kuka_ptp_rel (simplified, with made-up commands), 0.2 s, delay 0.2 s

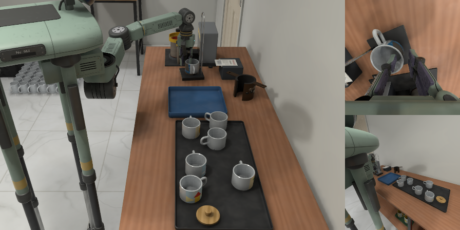R joints -65 97 85 66 85 97 127, 771 327 880, 1 -1 -100, -78 63 -2, 30. Torso joints 611. Base. Camera -27 -1161 1674, 36 74 -56, 90 -43 1

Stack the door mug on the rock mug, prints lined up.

PTP_REL {A1 -1.96, A2 2.06, A3 -1.74, A4 4.87, A5 -1.80, A6 2.03, A7 -0.83}
